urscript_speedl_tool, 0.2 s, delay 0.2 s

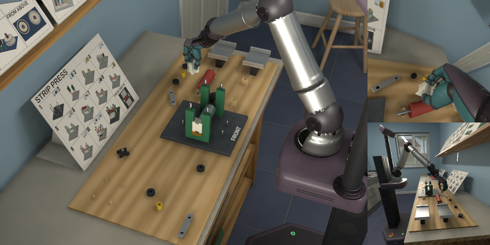R 33 1103 1596, 0 100 0, -57 0 82, 23, tips 15 27 124, 21 65 125, 4 66 125, -13 61 122, -27 63 110. Base. Camera 1237, 0 66 75, 100 0 0

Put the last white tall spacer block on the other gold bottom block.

speedl(in_tool([-0.008, -0.165, -0.084, -0.04, 0.00, 0.95]), a=5)
rq_move(233)
set_thumb([0.000, -0.003, 0.005])
set_index([0.000, 0.000, 0.000])
set_middle([0.000, -0.005, 0.004])
set_ring([0.000, -0.005, 0.000])
set_little([0.000, -0.005, 0.000])
set_base([0.000, 0.000, 0.00])
